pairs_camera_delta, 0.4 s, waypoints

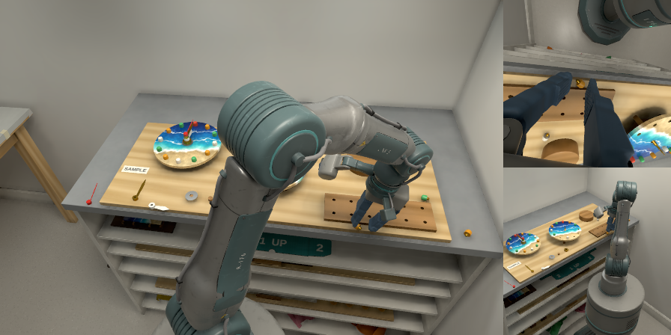R 266 132 879, -15 66 74, -94 -31 9, 26. Base. Camera 789, -5 -71 -71

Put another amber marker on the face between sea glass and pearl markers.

position x=-6 y=+23 z=+28 rotation rx=-0.1 ry=+3.3 rz=+3.8
